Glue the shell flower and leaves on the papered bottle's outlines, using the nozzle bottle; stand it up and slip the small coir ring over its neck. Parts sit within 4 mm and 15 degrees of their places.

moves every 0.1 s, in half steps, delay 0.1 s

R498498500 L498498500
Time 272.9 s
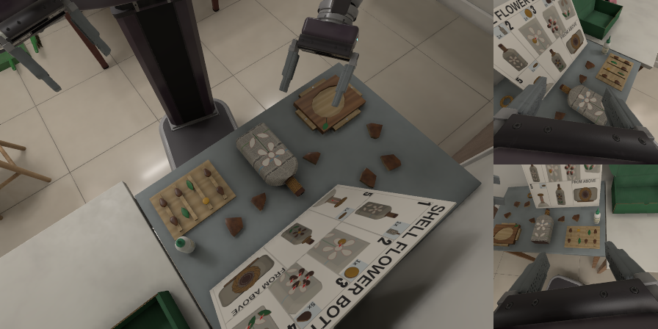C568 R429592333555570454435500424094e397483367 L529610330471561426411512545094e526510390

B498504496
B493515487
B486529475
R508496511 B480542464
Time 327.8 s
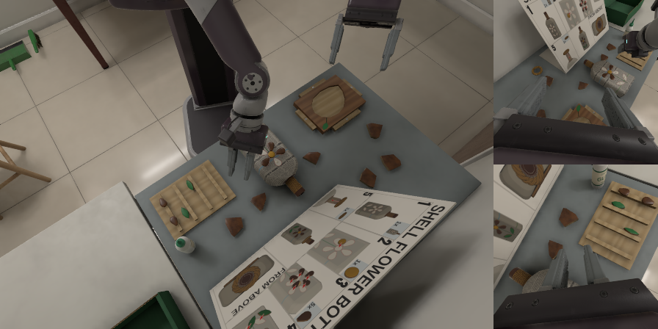C568 R492653306487584446403500523029e463558374 L558614354481560423407516535094e543517416

R446502470500462500500
R444502471500460500500
R445502473498460500500
R445502473498462500500
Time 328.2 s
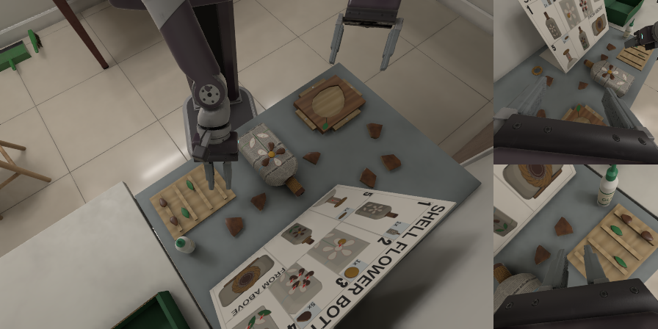C568 R481654299503583445400500495029e452555371 L558614354481560423407516535094e543517416

R445502473500462500500
R442500471500462500500
R442502471498462500500
R445502473498462500500
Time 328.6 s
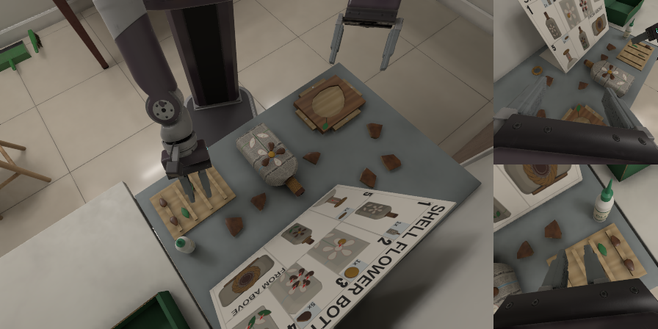C568 R470655293519583448406500466029e441554366 L558614354481560423407516535094e543517416

R445502473500462500500
R445504473500462500500
R449518474500464500500
R455532475500466500500
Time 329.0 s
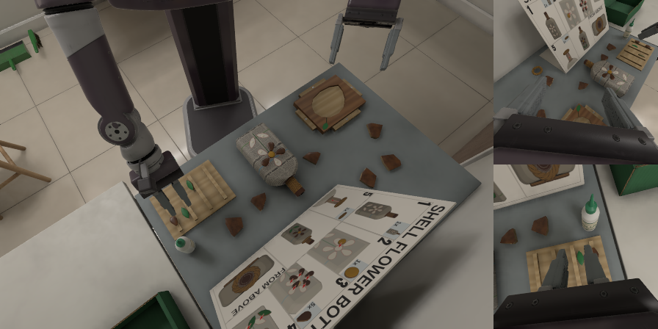C568 R458656287533583455419500441029e430554357 L558614354481561423407516534094e543517416

R471542483500478500500
R488538490498490500500
R500522498
hold
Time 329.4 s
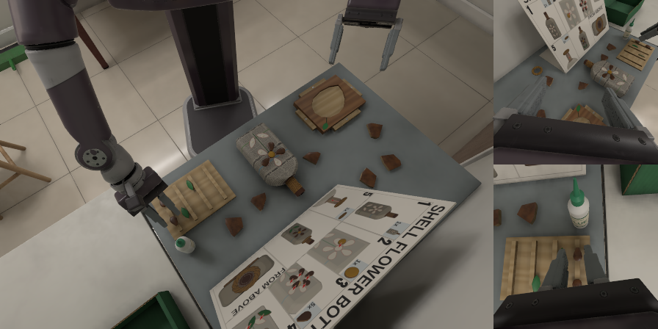C568 R452664283540583462431500428029e425563350 L558614354481561423407516534094e543517416

R500498502
hold
hold
hold
hold
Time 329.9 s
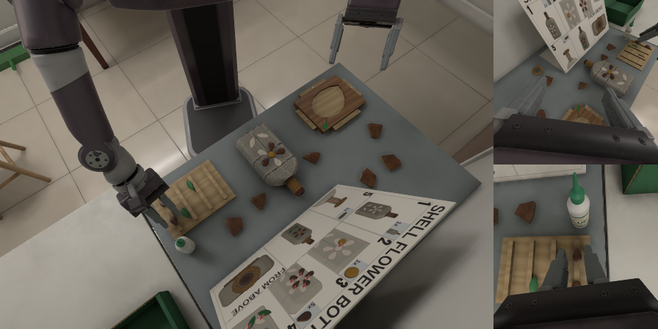C568 R452665283540583461430500428029e425564350 L558614354481561423407516534094e543517416

R500498500
hold
hold
hold
R502504500500510498500
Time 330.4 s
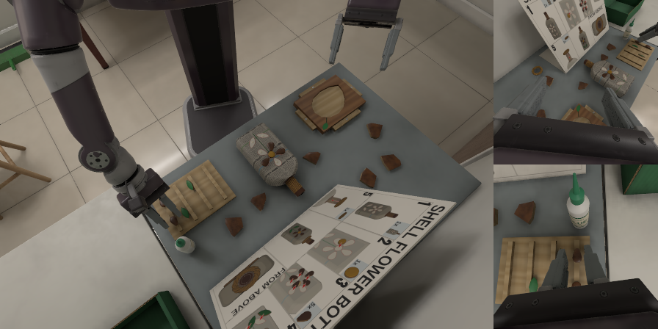C568 R453665283540583461430500428029e425564350 L558614354481561423407516534094e543517416

R506508497500518498500
R506514497500516500500
R504516497500512500500
R500512500
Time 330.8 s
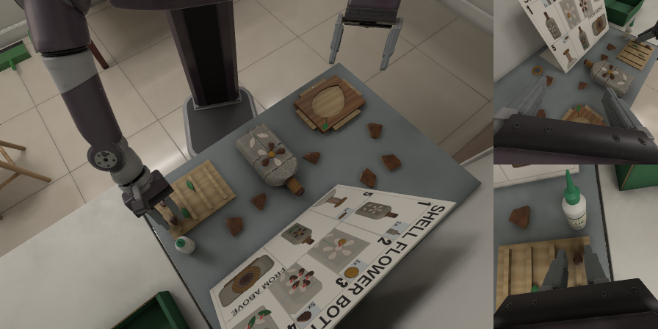C568 R454667282536583457424500435029e426566351 L558614354481561423407516534094e543517416

hold
hold
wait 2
R500498502500500500485
hold
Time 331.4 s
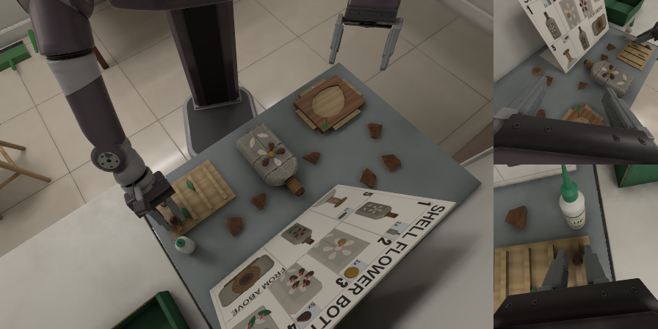C568 R454668282536583457423500437029e427567351 L558614354481561423407516534094e543517416

hold
hold
R498488500500500500497
R498470502
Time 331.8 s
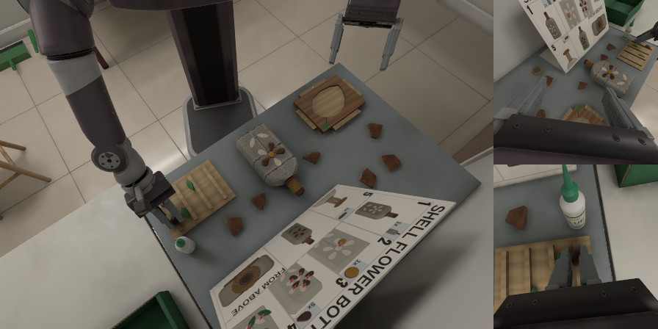C568 R454668282536583457423500437017e427567351 L558614354481561423407516534094e543517416

R508450509500496500500
R522436525500492500500
R542440544500486500500
R561460563500478500500
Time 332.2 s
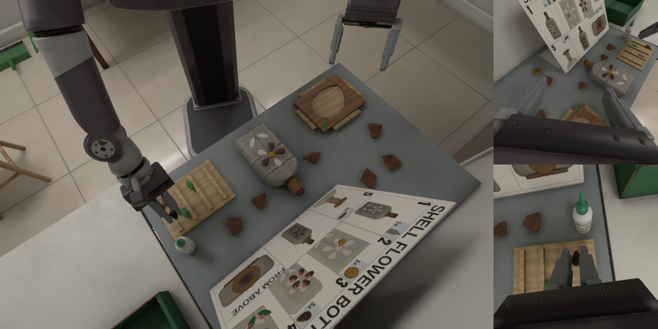C568 R457658285537583458425500434017e428558353 L558614354481561423407516535094e543517416

R573480575500472500500
R578490578500470500500
R578492580502472500500
R577492582502472500500
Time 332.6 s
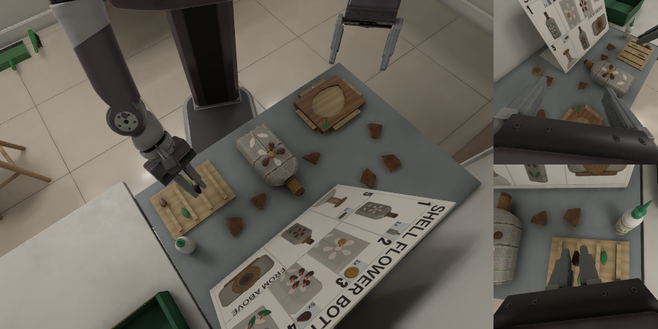C568 R472653300544583465439499421017e433551360 L558614354481561423407516535094e543517416

R577490582502470498500
R577490582502470498500
R574490579502472500500
R569492576500474500500
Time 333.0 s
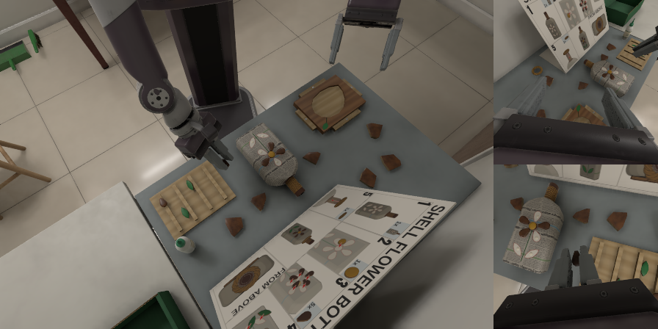C568 R488652316550583475456500410017e440548368 L558614354481561423407516534094e543517416

R559494563500476498500
R542494546502482498500
R525496528502490500500
R511496514
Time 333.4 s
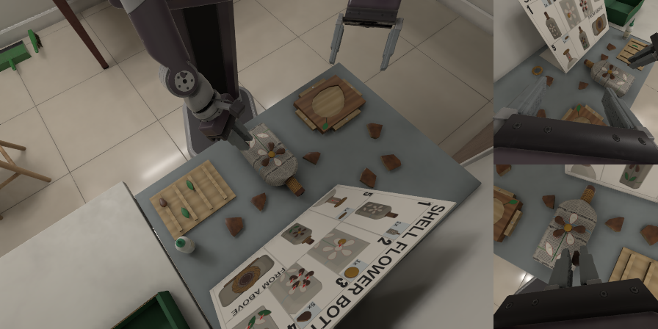C568 R499650328553583482469500405017e446547372 L558614354481561423407516534094e543517416

R503498508500498498500
R498498502500498498500
R498498502
hold
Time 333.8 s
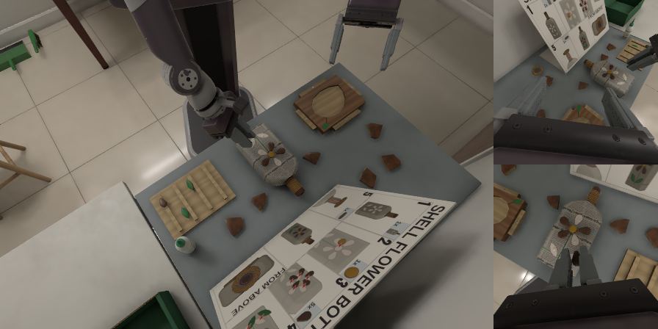C568 R500650329554583483470500404017e447547373 L558614354481561423407516534094e543517416

hold
R516508497500498500500
R533518492500496500500
R545528490500494500500
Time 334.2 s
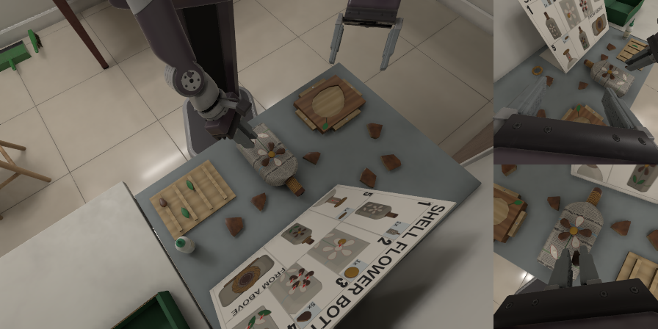C568 R502652328554583484471500404017e448547372 L558614354481561423407516534094e543517416

R547532490500494500500
R529530493
R510524498
hold
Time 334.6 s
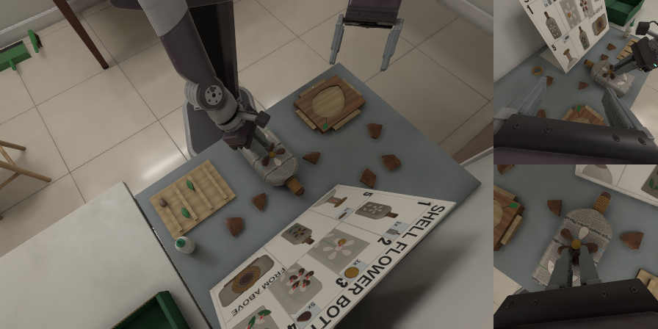C568 R510659326554583486475501403017e454555368 L558614354481561423407516534094e543517416

R498502502
hold
hold
R498498502500500500510
R498498502500500500509
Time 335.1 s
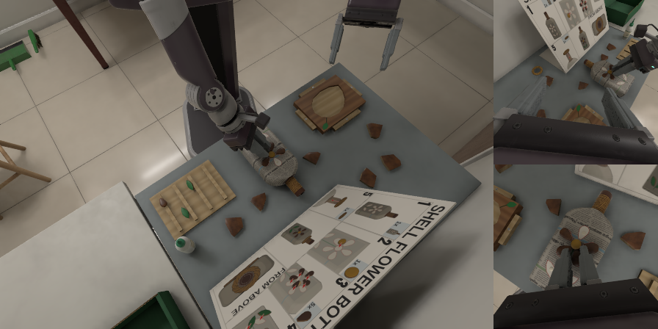C568 R510660326554583486474500403017e454556368 L558614354481561423407516534094e543517416

hold
hold
R496496501
R496480499
R489464498500502498500
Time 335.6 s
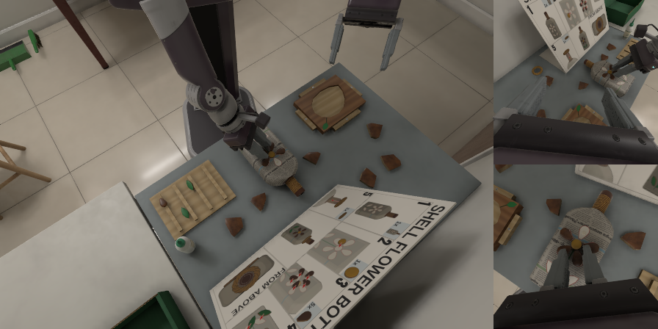C568 R510659327554583486474500403026e454556368 L558614354481561423407516534094e543517416

R465462486500508500500
R437472472500516500503
R416486459500520500500
R407498455500522500500
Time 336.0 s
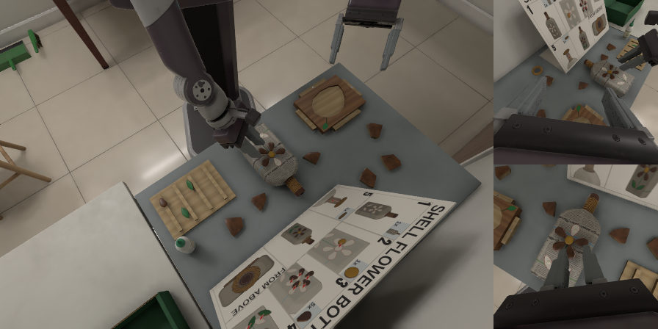C568 R504653323553583482469500405029e449550369 L558614354481560423407516535094e543517416

R403504453500524502500
R401506456500524502500
R401506456500524502500
R401506454500524502500
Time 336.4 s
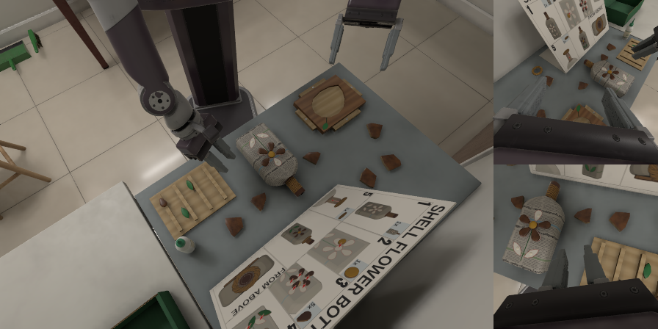C568 R484653313550583474453500412029e439549366 L558614354481561423407516535094e543517416

R401506454500524502500
R401506454500524502500
R401506456500524502500
R405510455500524502500
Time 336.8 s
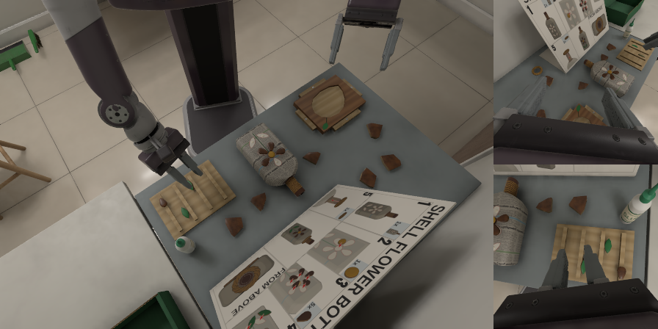C568 R464654304544583467439501421029e430550362 L558614354481561423407516535094e543517416

R418522459498522500500
R437538466498518500500
R464542478
R488538488500504502500
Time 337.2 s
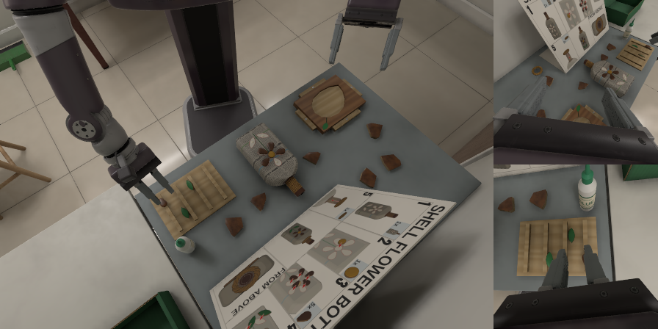C568 R447659295539583461428501431029e422555358 L558614354481561423407516534094e543517416

R499520496
R500506502
R498498502498502500500
hold
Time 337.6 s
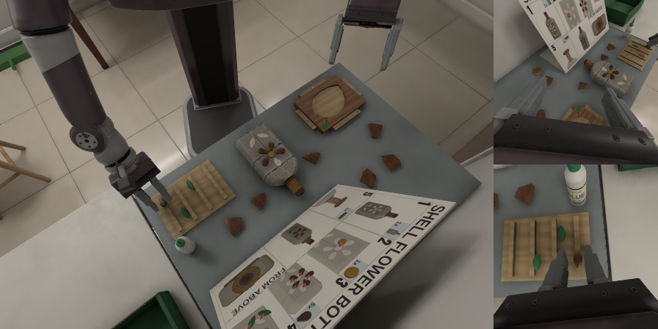C568 R446665293538584460427500432029e421560357 L558614354481561423407516534094e543517416

hold
R502506498500506500500
R503512493500514500500
R503518495500512500500
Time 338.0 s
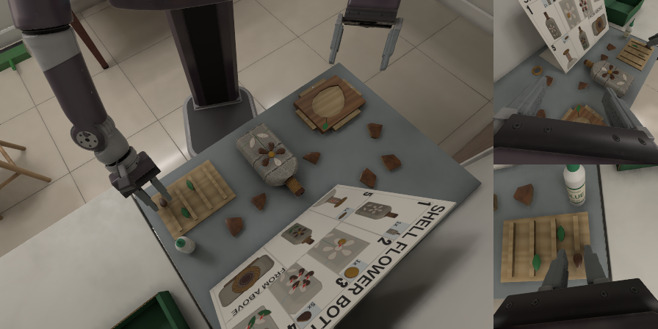C568 R446665293537584459425500434029e422560357 L558614354481561423407516534094e543517416

R502516500500508500500
R500510502
hold
hold
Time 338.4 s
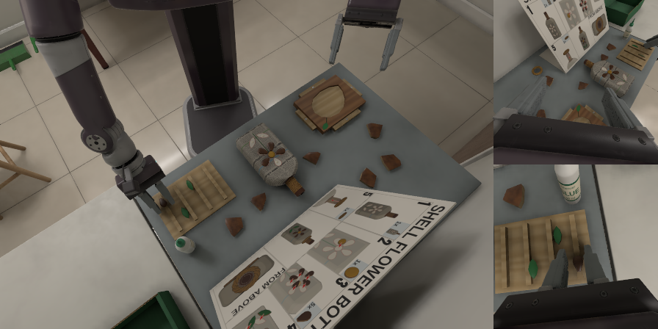C568 R446669292534584457421500439029e423564357 L558614354481561423407516534094e543517416

hold
R500498500498500500485
hold
hold
R498498502
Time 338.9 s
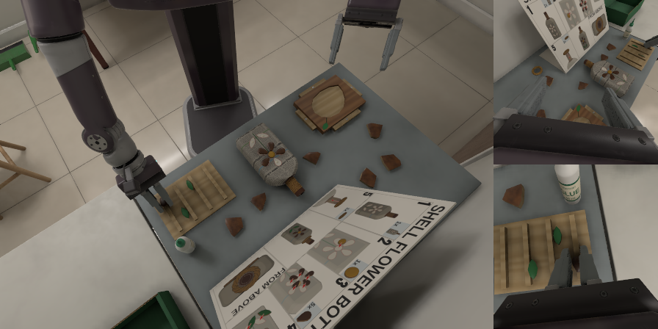C568 R446669292534583456421500439017e423564358 L558614354481561423407516534094e543517416

R498496502
R498480502
R503460504
R520440511
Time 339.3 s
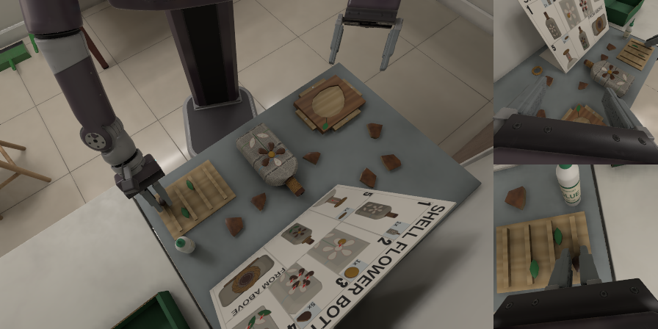C568 R446666292533583456421499439017e423563358 L558614354481561423407516534094e543517416

R540434522
R564452534502500500500
R584474543
R595486547
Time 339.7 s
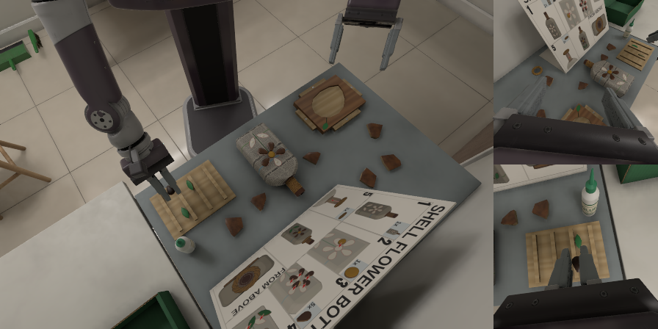C568 R456655297533584456421499439017e428552362 L558614354481561423407516534094e543517416

R597490549500500498500
R597492549
R595492549
R595490549
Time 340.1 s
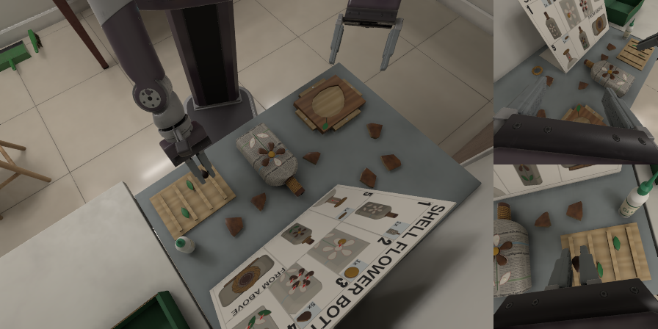C568 R477654307533584456420500439017e438551371 L558614354481561423407516534094e543517416

R595492549
R595490547
R593492547
R589492546502502498500
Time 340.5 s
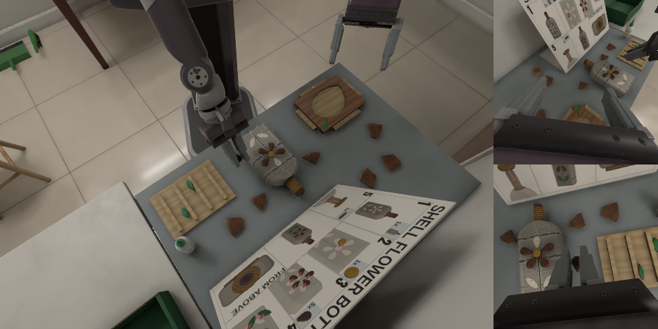C568 R497652317533584456420499439017e448551377 L558614354481561423407516534094e543517416

R580492541
R560492532
R538494522
R520494513
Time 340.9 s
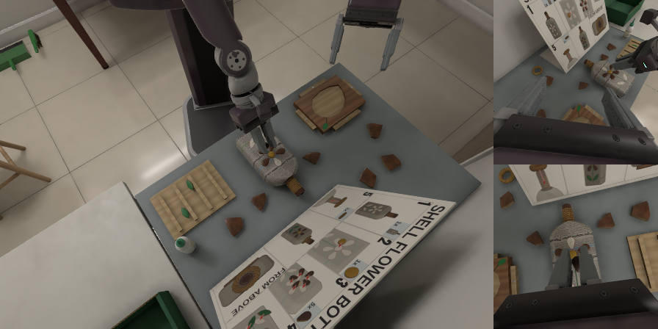C568 R513651324533584456420500440017e458551381 L558614354481561423407516534094e543517416

hold
R500498502
hold
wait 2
R508508487
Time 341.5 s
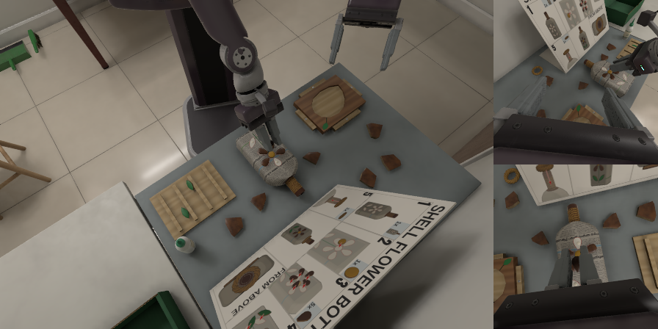C568 R514651325533584456420500440017e459552382 L558614354481561423407516534094e543517416

R517518471498502500500
R524528460498504500500
R525530457
R516528473
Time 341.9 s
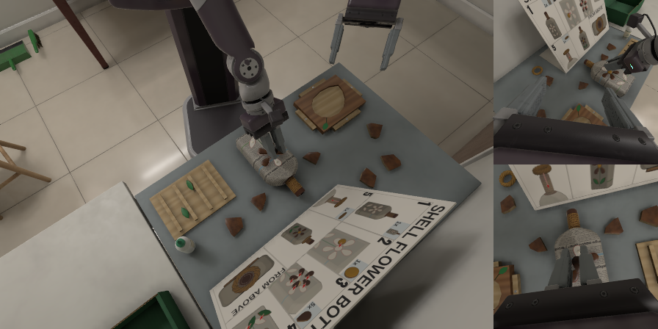C568 R518654320532584455419500441017e464556377 L558614354482561423407516534094e543517416

R503522491
R498512500
hold
hold
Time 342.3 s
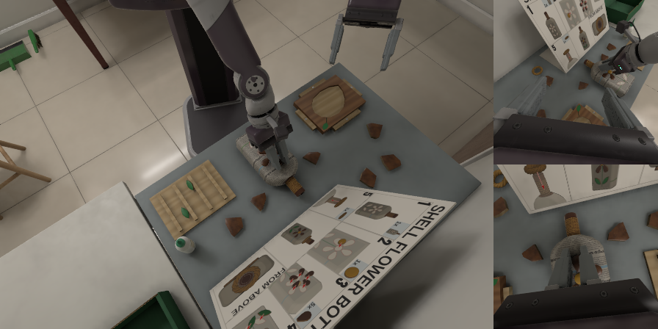C568 R520660316532583455419500441017e466561375 L558614354481561423407516534094e543517416

hold
R498498500500502500510
R496498503500502500509
R496498503500500500500
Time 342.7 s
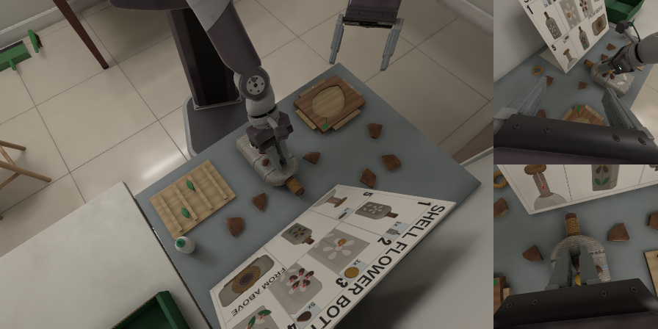C568 R520660316532583455419500442025e466561375 L558614354481561423407516534094e543517416

hold
R498494500
R496478501500502500500
R488462500502508500507
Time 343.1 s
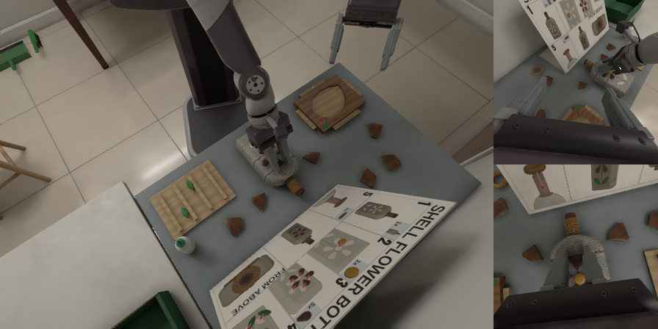C568 R520660316532583455419500442026e466561375 L558614354481561423407516534094e543517416

R463464494504528499500
R433476489508548499512
R416492486510562498500
R410506485510568498504
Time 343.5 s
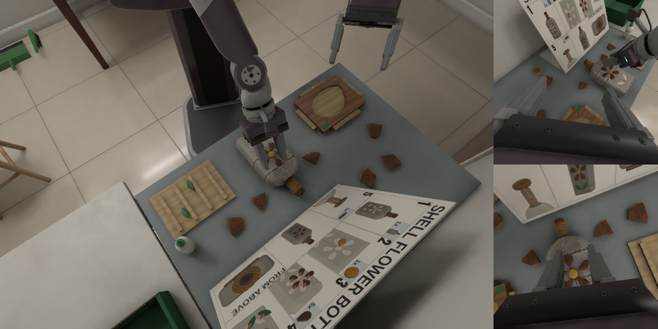C568 R513653315524585452409502458040e464555376 L558614354481560423407516535094e543517416

R406512485510570498500
R407510487510570498503
R407510489510570500500
R407510491510568500500
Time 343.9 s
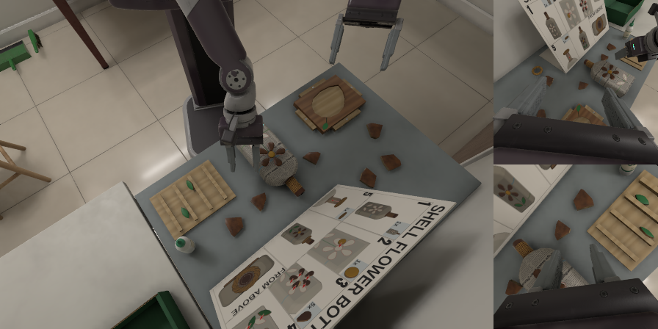C568 R494655312501588452400505506047e460554375 L558614354481561423407516535094e543517416

R407512491510568500500
R409512491510568498500
R414510494510566498500
R422508495510560498500
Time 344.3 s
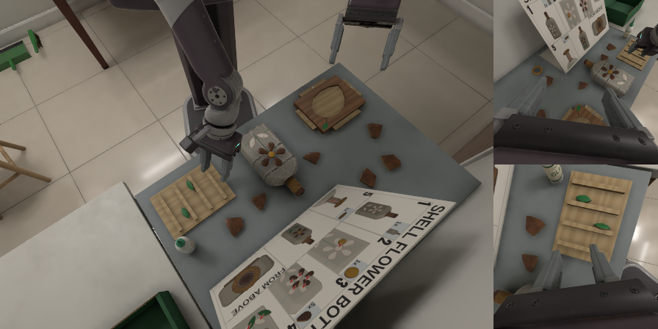C568 R476658310481591464415504553047e457556369 L558614354481561423407516534094e543517416

R440506496508546501500
R459504499504530501500
R478500500502516500500
hold
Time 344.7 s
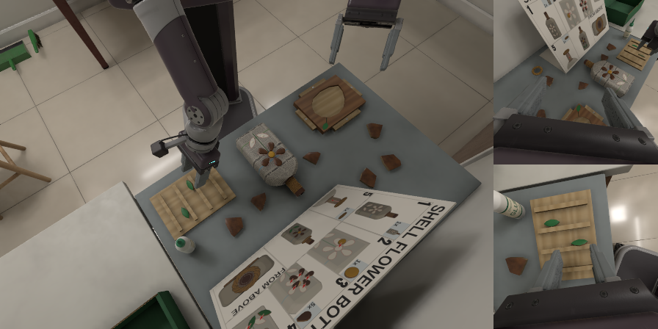C568 R463659309471593477438500579047e453557364 L558614354481561423407516534094e543517416

hold
hold
R491512495498500502500
R482526491496500503500
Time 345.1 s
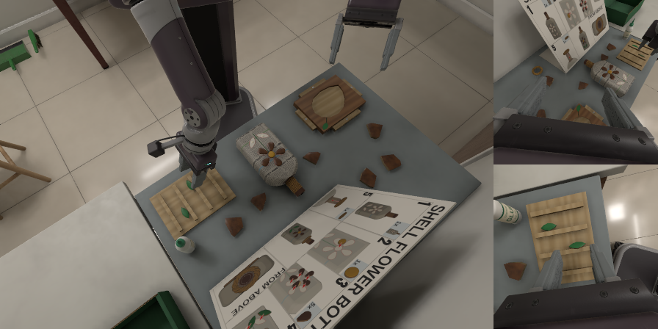C568 R462659309471593478440500580047e453557363 L558614354481561423407516534094e543517416

R475536486497498505500
R475536486
R482532491
R491526497498500500500
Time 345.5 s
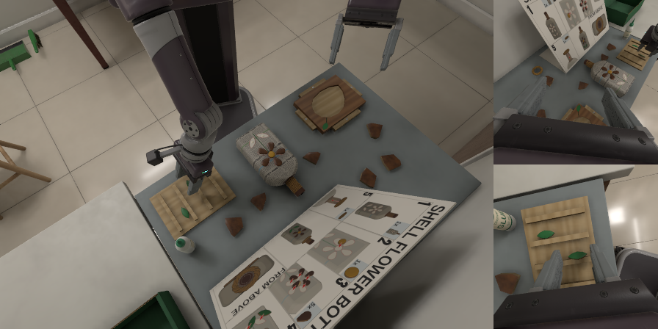C568 R458666306468592477440499580047e452564361 L558614354481561423407516534094e543517416

R496514501e497522507 Le502500500
R498504502498500500500
hold
R498498500
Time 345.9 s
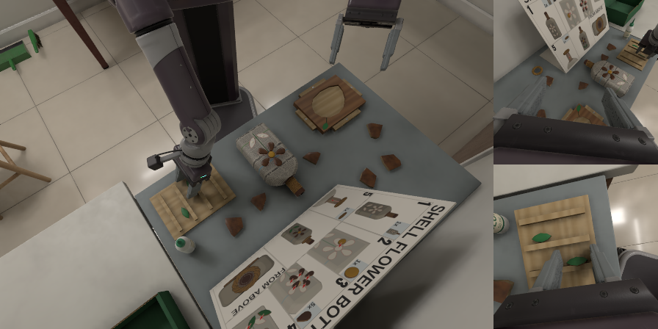C568 R457670305468592476440500580047e451568362 L558614354481561423407516534094e543517416

R498498500500500500485
hold
hold
hold
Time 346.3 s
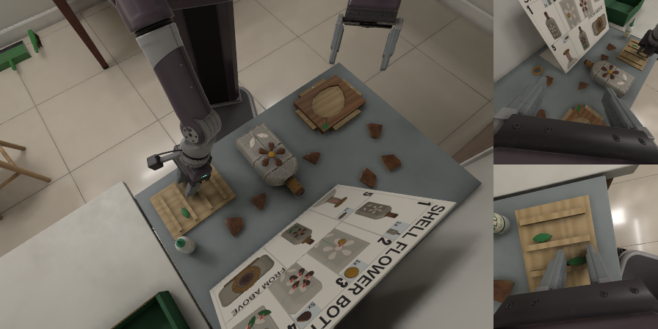C568 R457670305468592476440500580035e451568361 L558614354481561423407516534094e544517416

R498496502
R498478502
R503458504498498500500
R517440515494492503500
R534434531491484506500
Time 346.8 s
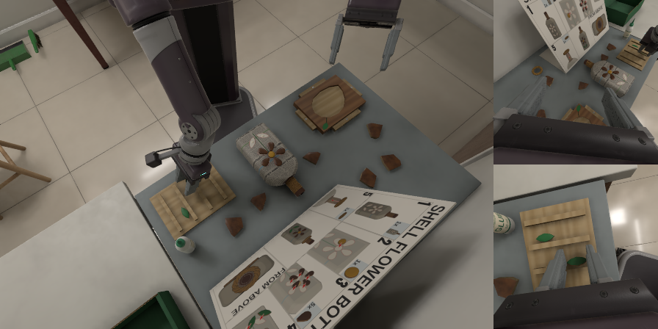C568 R458666305468591475439501579035e451564362 L558614354481561423407516535094e544517416

R550450546487476508500
R562472556484472511500
R567486560482470511500
R568490557482468511500
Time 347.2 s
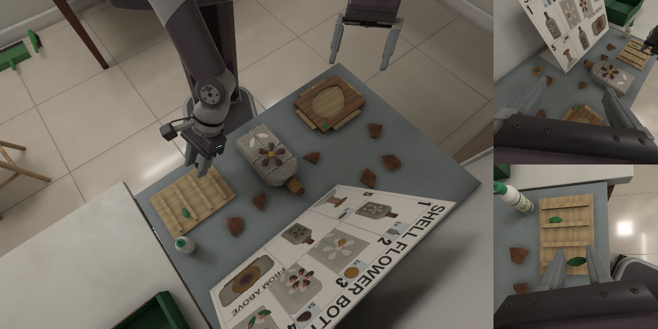C568 R468655314468587461427504569035e456555373 L558614354481561423407516535094e544517416

R568492557482468511500
R568492557481470509500
R567492560481470509500
R567490560481468509500
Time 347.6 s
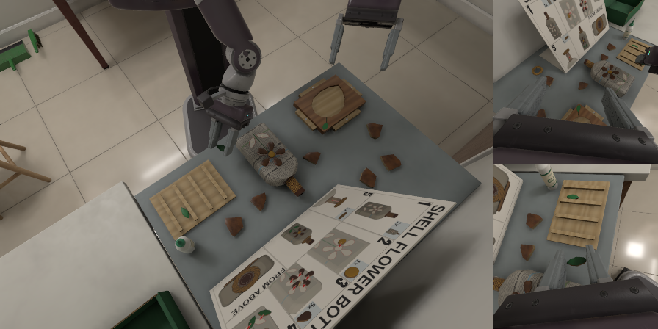C568 R482654326472577443413506549035e462556386 L558614354481561423407516534094e544517416

R569490559482468511500
R568490557484470511500
R566490558483470509500
R564490556483470509500
